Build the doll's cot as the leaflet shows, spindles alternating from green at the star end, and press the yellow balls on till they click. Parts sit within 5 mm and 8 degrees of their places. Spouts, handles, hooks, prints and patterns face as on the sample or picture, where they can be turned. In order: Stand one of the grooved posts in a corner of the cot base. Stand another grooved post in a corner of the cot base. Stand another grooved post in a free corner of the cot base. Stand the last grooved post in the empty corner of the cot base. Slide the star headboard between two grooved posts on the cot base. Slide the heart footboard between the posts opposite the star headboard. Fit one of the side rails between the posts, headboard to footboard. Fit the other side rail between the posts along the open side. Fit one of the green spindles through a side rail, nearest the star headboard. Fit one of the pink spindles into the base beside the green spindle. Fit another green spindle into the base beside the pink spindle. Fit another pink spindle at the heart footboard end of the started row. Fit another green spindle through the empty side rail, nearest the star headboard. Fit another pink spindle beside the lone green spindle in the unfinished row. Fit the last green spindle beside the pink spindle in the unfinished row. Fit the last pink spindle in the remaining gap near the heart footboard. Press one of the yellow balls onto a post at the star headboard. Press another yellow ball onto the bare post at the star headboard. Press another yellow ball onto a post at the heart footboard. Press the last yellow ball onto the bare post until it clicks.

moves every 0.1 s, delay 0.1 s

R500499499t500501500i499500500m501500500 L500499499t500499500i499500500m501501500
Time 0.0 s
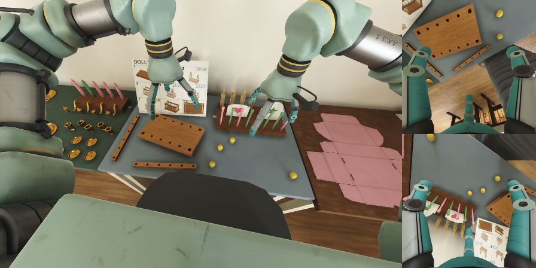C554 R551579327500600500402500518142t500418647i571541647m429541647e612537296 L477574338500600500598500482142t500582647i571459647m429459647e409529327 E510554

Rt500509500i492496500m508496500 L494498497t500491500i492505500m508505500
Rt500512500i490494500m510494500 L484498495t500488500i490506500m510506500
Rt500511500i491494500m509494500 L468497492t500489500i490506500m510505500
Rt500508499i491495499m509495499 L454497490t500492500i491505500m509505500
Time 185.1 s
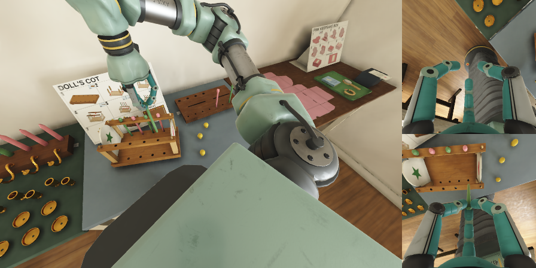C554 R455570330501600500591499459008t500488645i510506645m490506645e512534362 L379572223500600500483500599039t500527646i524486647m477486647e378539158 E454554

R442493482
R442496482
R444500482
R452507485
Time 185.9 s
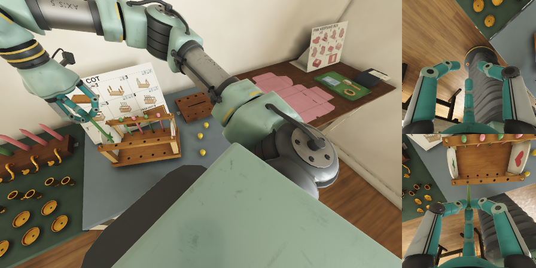C554 R418571319501600500591499459008t500488645i510506645m490506645e481531346 L380572223500600500483500598039t500527646i524486647m477486647e378539158 E454554

Re497509500
hold
hold
hold
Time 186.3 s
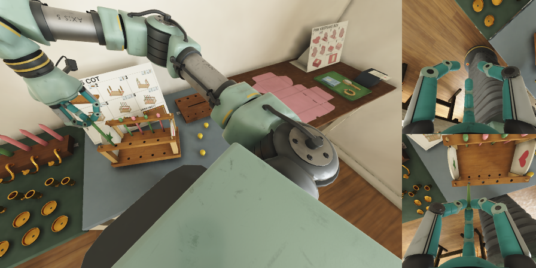C554 R417575319500600500591500458008t500488645i510506645m490506645e479535346 L380572223500600500483500599039t500527646i524486647m477486647e378539158 E454554

hold
R503499501
R503499502
R503500502501500500500
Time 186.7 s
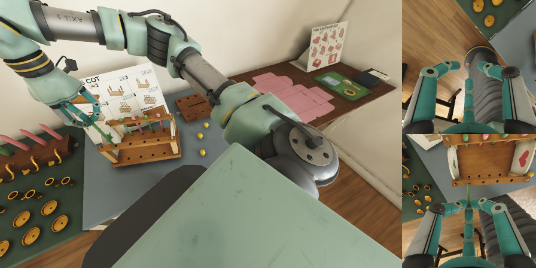C554 R418575319500600500591500459008t500488645i510506645m490506645e480535346 L380572223500600500483500598039t500527646i524486647m477486647e378539158 E454554

R502502501
R502504500
R502505500
R502505500
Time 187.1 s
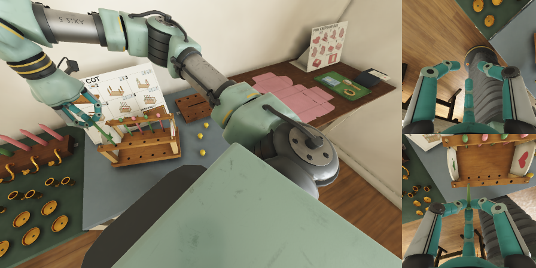C554 R418576319500600501591500459008t500488645i510506645m490506645e480535346 L380572223500600500483500599039t500527646i524486647m477486647e378539158 E454554

R502505500
R502505500
R502506500
R502504500
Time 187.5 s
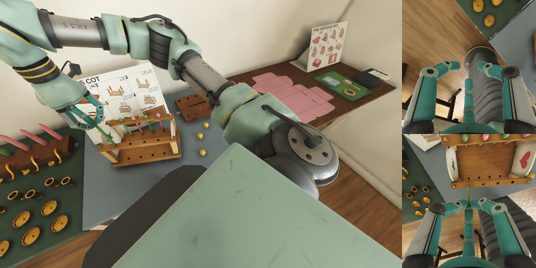C554 R418578319500600501591500459008t500488645i510506645m490506645e480537346 L380572223500600500483500599039t500527646i524486647m477486647e378539158 E454554

hold
hold
hold
R502507499
R502517499
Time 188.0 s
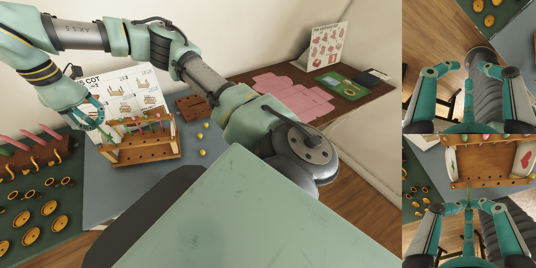C554 R418579319500600501591500459008t500488645i510506645m490506645e480538347 L380572223500600500483500599039t500527646i524486647m477486647e378539158 E454554

R502527500
R501532500
R501534500
R501535499
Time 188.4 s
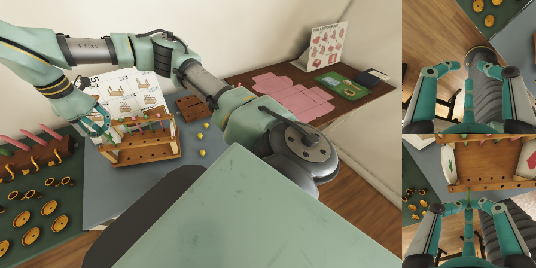C554 R418589319500600501591500459008t500488645i510506645m490506645e480544348 L380572223500600500483500599039t500527646i524486647m477486647e378539158 E454554

R502534499
R502531499500500500500m528485477
R502525500
R502519500
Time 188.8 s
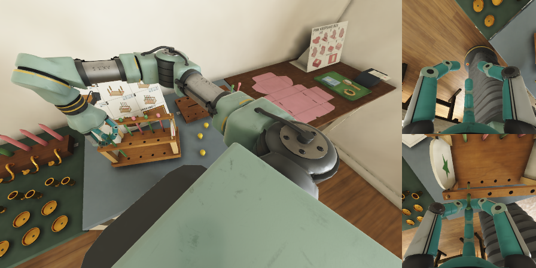C554 R418602319501600501591500458008t500488645i510506645m490506645e480553348 L380572223500600500483500599039t500527646i524486647m477486647e378539158 E454554

R502515500e499516498
R502513500
R501512500
R501511500
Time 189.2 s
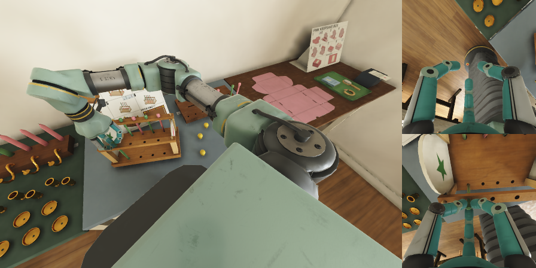C554 R418608319501600501591500458008t500488645i510506645m490506645e481559348 L380573223500600500483500599039t500527646i524486647m477486647e378539158 E454554

R501507500
R502503499
hold
hold
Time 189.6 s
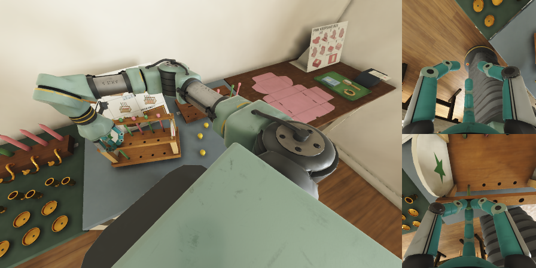C554 R418610319500600501591500459008t500488645i510506645m490506645e481561348 L380573223500600500483500599039t500527646i524486647m477486647e378539158 E454554

hold
Rt500516491i478486484m522488484
Rt500506498i492495496m508495496
Rt500499500i501500500m499500500
Rt500498500i502501500m498501500
Rt500497499i502502499m498502499
Ri502502500m498502500
Rt500498500i502501500
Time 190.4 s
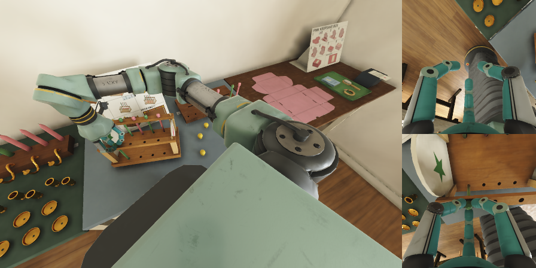C554 R418610319501600501591500459013t500485645i512507645m488507645e481561348 L380573223500600500483500599039t500527646i524486647m477486647e378539158 E454554

R501498500
hold
hold
R502497500t500498501i502501501m498501501
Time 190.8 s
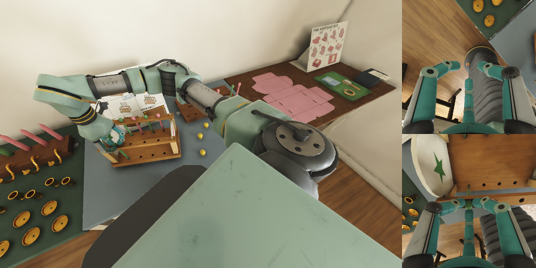C554 R418610319501600501591500458017t500483645i514508645m486508645e481561348 L380573223500600500483500599039t500527646i524486647m477486647e378539158 E454554

R502489500i503502501m497501501
R503481501t500497501m497501501
R510478507
R520481515
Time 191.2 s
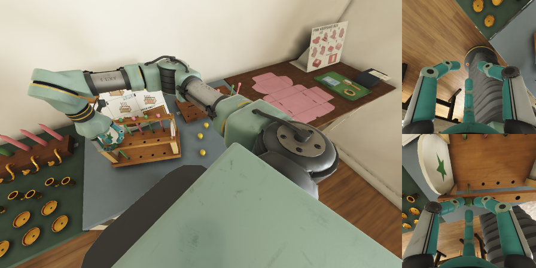C554 R418607319501600501591500458022t500481646i517510646m484509646e481559348 L380573223500600500483500599039t500527646i524486647m477486647e378539158 E454554

R533486527
R543490535499500500500m499501500
R549494540
R550496540e551501524
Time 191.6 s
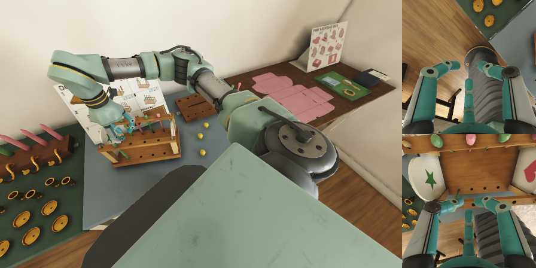C554 R430602329500600501591500458024t500480646i517510646m483510646e491555355 L380573223500600500483500598039t500527646i524486647m477486647e378539158 E454554

R550498540
R550499540
R550499540
R550499540
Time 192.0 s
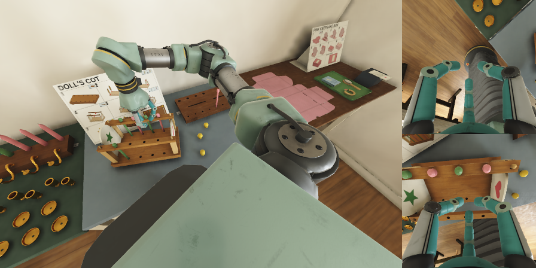C554 R447601343500600500591500459024t500480646i517510646m482510646e511555363 L380572223500600500483500599039t500527646i524486647m477486647e378539157 E454554

R551499541
R551499541
R550499541
R550499540
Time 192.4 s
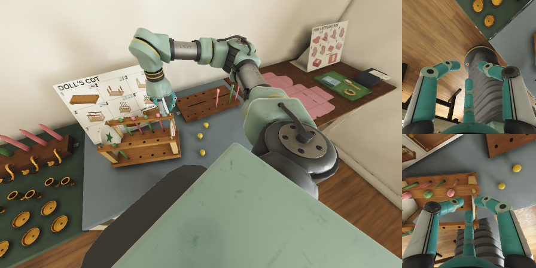C554 R465601358500600500591500458024t500480646i517510646m482510646e532553366 L379572223500600500483500599039t500527646i524486647m477486647e378539157 E454554

R549499540
R550499540
R550499540
R550498541
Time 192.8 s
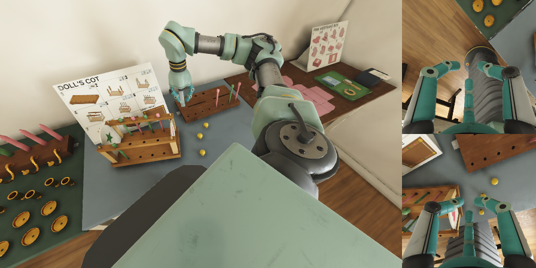C554 R483602372500600500591500459024t500480646i517510646m482510646e550551365 L379572223500600500483500599039t500527646i524486647m477486647e378539157 E454554

R550498540
R549499540
R549500540500500500500
R549500540
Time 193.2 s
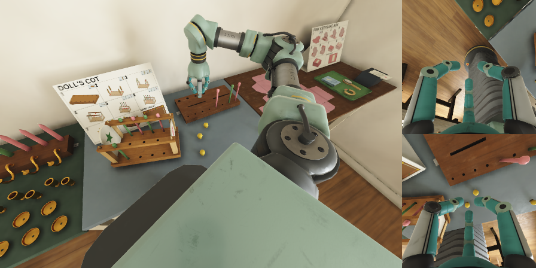C554 R500601387500600500591500459024t500480646i517510646m482510646e564550361 L379572223500600500483500599039t500527646i524486647m477486647e377539157 E454554

R549501539
R546502536
R539504530
R530505523
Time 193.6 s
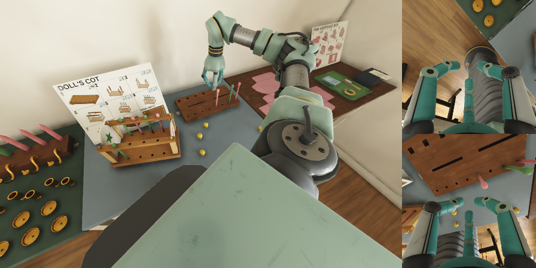C554 R518602401500600500591500458024t500480646i517510646m482510646e572550358 L379572223500600500483500599039t500527646i524486647m477486647e377539157 E454554

R520508515
R511510508
R505508503
hold
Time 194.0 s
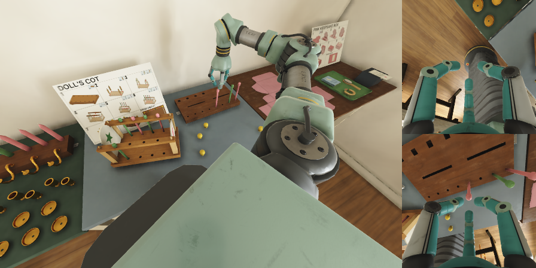C554 R524606407500600500591500459024t500480646i517510646m482510646e574550357 L379572223500600500483500599039t500527646i524486647m477486647e377539157 E454554

hold
R500498499
hold
R500500499
R499507499
R498514500500501500500
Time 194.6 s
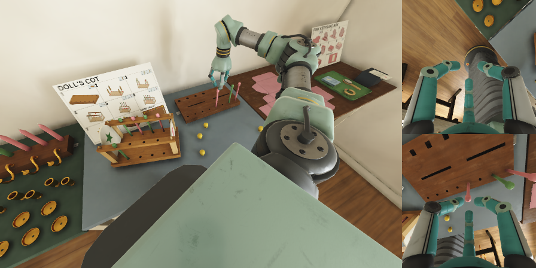C554 R525607407500600500591500458024t500480646i517510646m482510646e575551357 L379572223500600500483500599039t500527646i524486647m477486647e377539158 E454554

R498517500
R499514500
R500508499
hold
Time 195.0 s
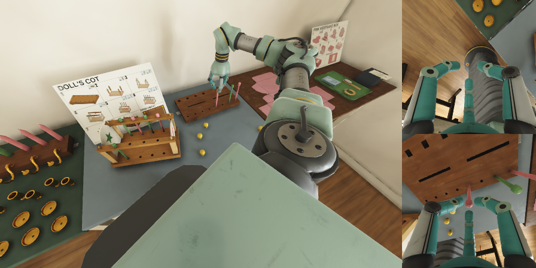C554 R524612407500600500591500458024t500480646i517510646m482510646e574552357 L379572223500600500483500599039t500527646i524486647m477486647e377539157 E454554

hold
Rt500504500i497498500m503498500
Ri496498500
Rt500505500i496498500m503498500
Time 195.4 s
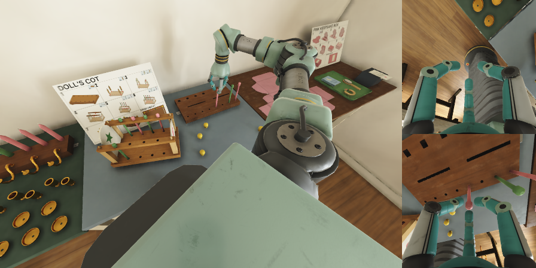C554 R524613407500600500591500458023t500481646i517510646m483510646e574553357 L379572223500600500483500599039t500527646i524486647m477486647e377539158 E454554

Rt500504500i496498500m504498500
Ri497498500m504498500
Rt500503499i496497498m504498498
Rt500511494i486491491m514492491
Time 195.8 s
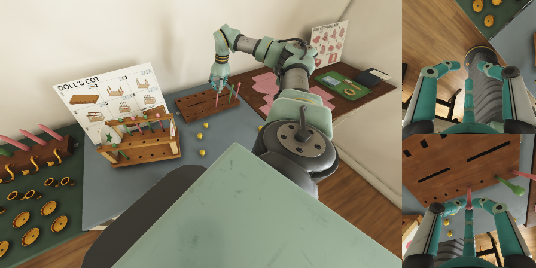C554 R524613407500600500591500458013t500486647i512507647m487508646e574553357 L379572223500600500483500599039t500527646i524486647m477486647e377539157 E454554

Rt500520488i476486482m523486483
R500497499t500521487i474486480m525485481
R500490499t500522486i472485478m527484479
R500480499t500522486
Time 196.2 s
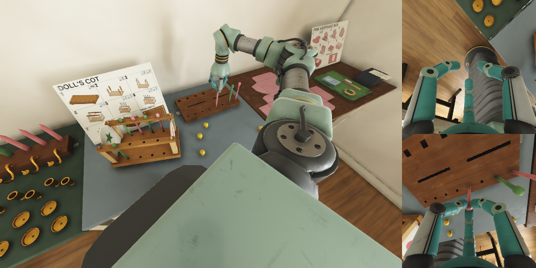C554 R524613407500600500591500458008t500488645i510505645m489506645e574553357 L379572223500600500483500599039t500527646i524486647m477486647e377539157 E454554

R500470498i472485478
R499462497
R495453494
R488446490
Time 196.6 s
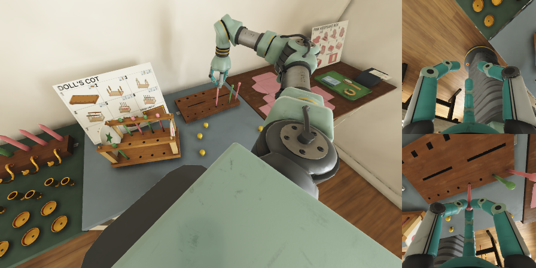C554 R524604407500600500591500458008t500489645i510505645m489506645e574550357 L379572223500600500483500599039t500527646i524486647m477486647e377539157 E454554

R479445484
R470450477
R462459471
R457467467
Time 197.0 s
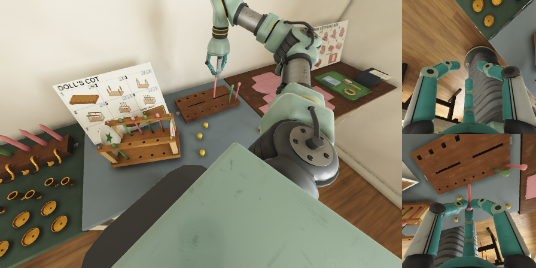C554 R517586403500600500591500458008t500489645i510505645m489506645e570544359 L379572223500600500483500599039t500527646i524486647m477486647e377539157 E454554

R454476465
R452482464
R451487463
R450490462
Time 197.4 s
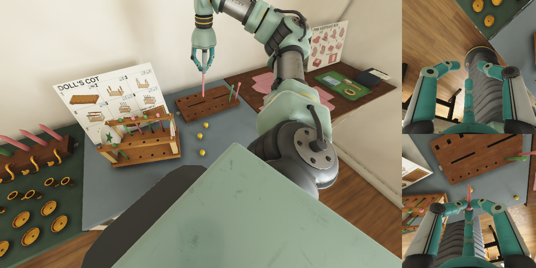C554 R501576391500600501591500458008t500489645i510505645m489506645e561539362 L379572223500600500483500599039t500527646i524486647m477486647e377539158 E454554

R450491462
R450492461
R451491460
R452492460
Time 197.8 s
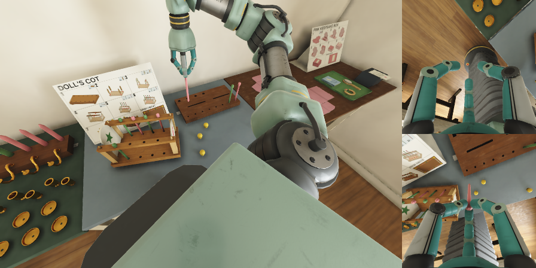C554 R483573378500600500591500458008t500489645i510505645m489506645e548537364 L379572223500600500483500599039t500527646i524486647m477486647e377539157 E454554

R453491459
R454492459
R455491457
R457492456
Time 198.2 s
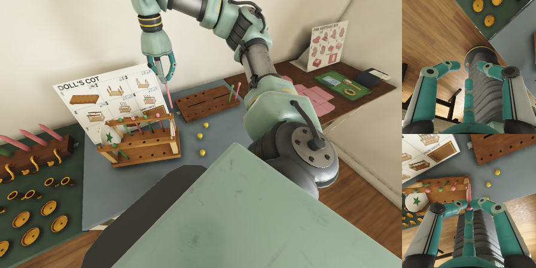C554 R465570363501600500591499458008t500489645i510505645m489506645e531535365 L379572223500600500483500599039t500527646i524486647m477486647e378539157 E454554

R458491454e452490490
R460492453e451490487
R462491451
R464493450t500523486i472486479m527483479
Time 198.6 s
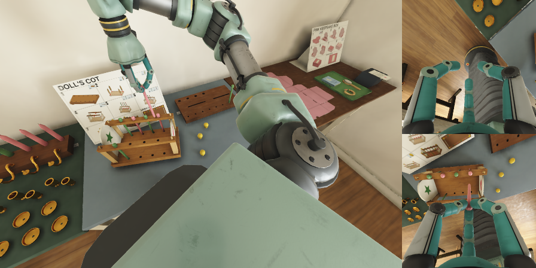C554 R449568347501600500591500458008t500489645i510505645m489506645e514532362 L379572223500600500483500599039t500527646i524486647m477486647e378539157 E454554

R465496449
R467501450
R474509458
R481515470
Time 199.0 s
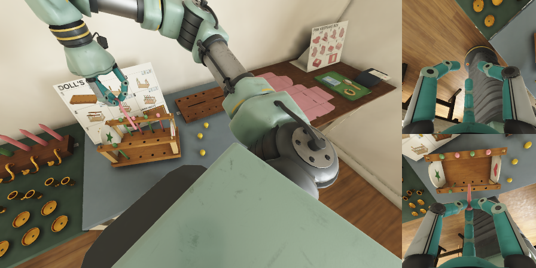C554 R436567329501600500591499458008t500489645i510506645m489507645e496530355 L380572223500600500483500599039t500527646i524486647m477486647e378539158 E454554

R490519484
R497518493
R501511499
R502505500
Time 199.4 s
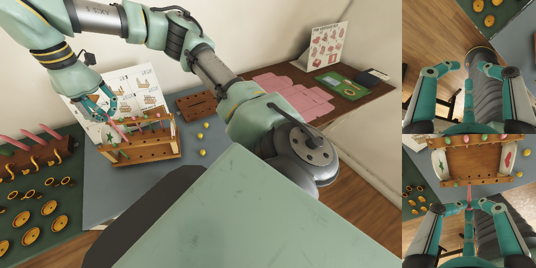C554 R430573321501600500591499458008t500489645i510506645m489507645e489535353 L380572223500600500483500599039t500527646i524486647m477486647e378539158 E454554

R502500500500500501500
hold
hold
R502499501
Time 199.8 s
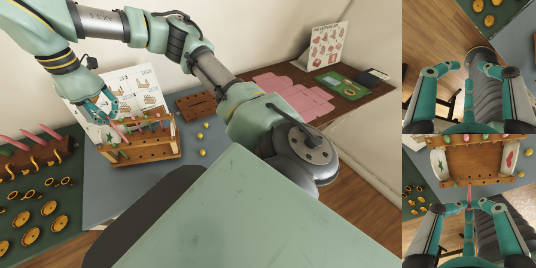C554 R430574321500600500591500458008t500489645i510506645m489507645e489537353 L380572223500600500483500599039t500527646i524486647m477486647e378539158 E454554

R503499502
R504499502
R504501501
R503503500
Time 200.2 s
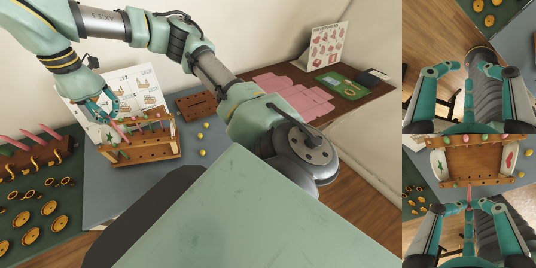C554 R431574321500600500591500458008t500489645i510506645m489507645e490537353 L380572223500600500483500598039t500527646i524486647m477486647e378539158 E454554

R502505500
R502505500
R502506500
R502505500
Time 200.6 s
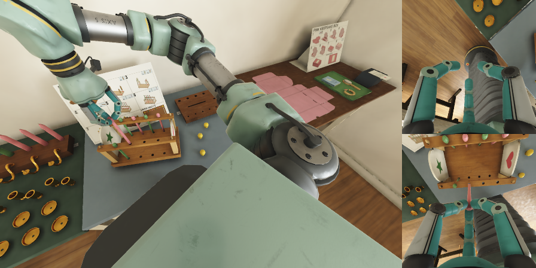C554 R431576321500600500591500458008t500489645i510506645m489507645e490538353 L380572223500600500483500599039t500527646i524486647m477486647e378539158 E454554

R501505500
R501505500
hold
hold
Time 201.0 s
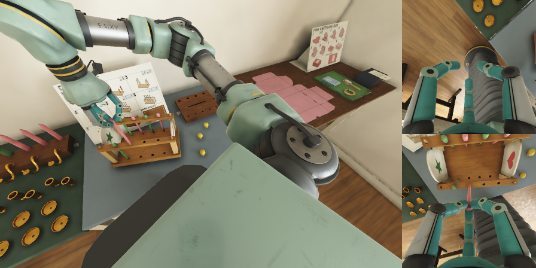C554 R431579321500600500591500458008t500489645i510506645m489507645e490540354 L380572223500600500483500599039t500527646i524486647m477486647e378539158 E454554

hold
R502507500i471486478m527483478
R502516499500500501500e500518502
R502527499e498526501
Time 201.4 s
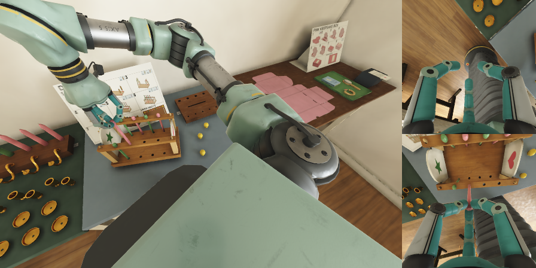C554 R431580321500600500591500458008t500489645i510506645m489507645e490540354 L380572223500600500483500599039t500527646i524486647m477486647e378539158 E454554

R502531500
R502535500
R501534500
R502534499
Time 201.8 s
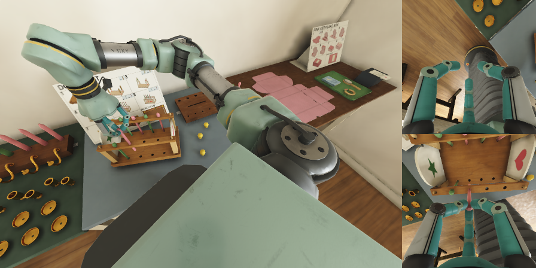C554 R431592321499600500591501458008t500489645i510506645m489507645e490549355 L380572223500600500483500599039t500527646i524486647m477486647e378538158 E454554

R502532500
R502526500
R501519500
R501514500
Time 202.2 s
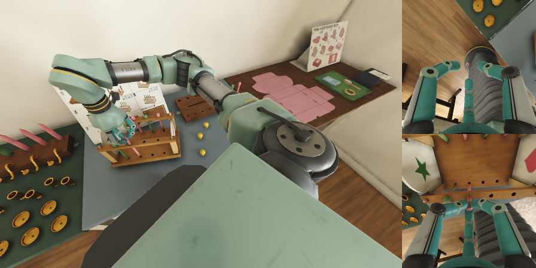C554 R431603321499600500591501458008t500489645i510506645m489507645e491558355 L380572223500600500483500599039t500527646i524486647m477486647e378538158 E454554

R501513500
R502513500
R502511500
R502507500
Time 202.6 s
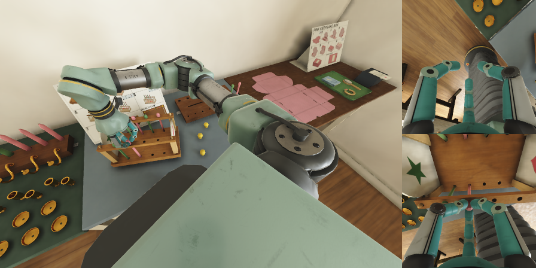C554 R431608321499600500591501458008t500489645i510506645m489507645e492562355 L380572223500600500483500599039t500527646i524486647m477486647e378538158 E454554

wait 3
Rt500517490i478489485m522487485
Rt500506497i492496496m508495496
Rt500499500i501500500m499500500
R501499500t500498500i501501500m498501500
Rt500497500i502502500m497501500
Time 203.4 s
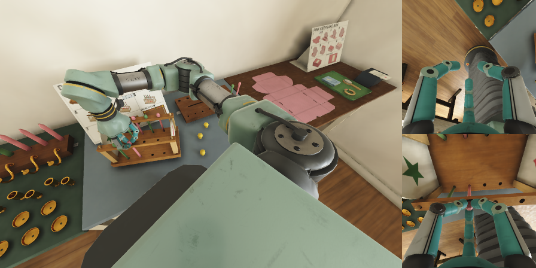C554 R431610321499600500591501458010t500488645i511507646m488507645e492563355 L380572223500600500483500599039t500527646i524486647m477486647e378538158 E454554

Rt500497500i502502500m497502500
Ri502502500
Rt500497500i503501500m499501500
Rt500497501i503501501m499501501
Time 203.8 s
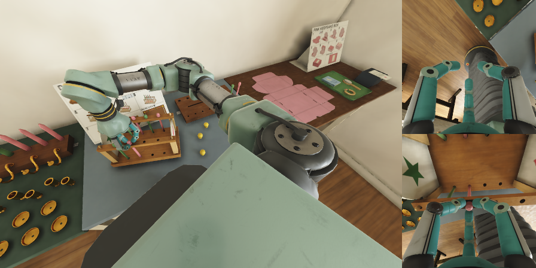C554 R431610321499600500591501458017t500484646i514509646m484509645e492563355 L380572223500600500483500599039t500527646i524486647m477486647e378538158 E454554

Rt500497501i503501501m498501501
Rt500497501
Ri503501500
R501498500i502501500
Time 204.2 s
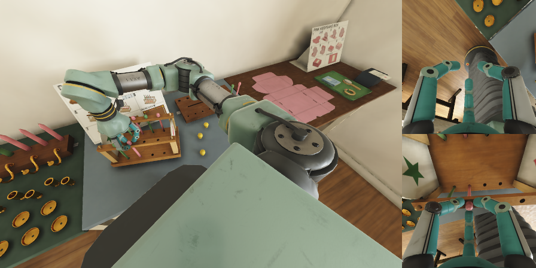C554 R431610321499600500591501458022t500481646i516509646m483510646e492563355 L380572223500600500483500599039t500527646i524486647m477486647e378538158 E454554

R501490500
R503481501
R510478506e505488504
R519481514e516492509
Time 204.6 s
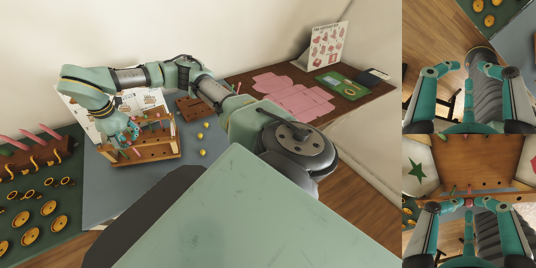C554 R431606321499600500591501458024t500480647i518510646m483510646e492561355 L380572223500600500483500599039t500527646i524486647m477486647e378538158 E454554

R532487526
R542491535
R548494540
R550496540
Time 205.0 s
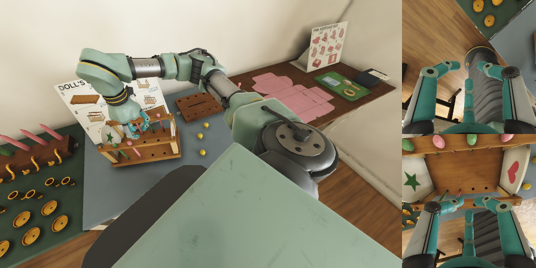C554 R442602331499600500591501458024t500480647i518510646m483510646e502559360 L380573223500600500483500598039t500527646i524486647m477486647e378539158 E454554

R550498540
R550498540
R550498541
R550499541
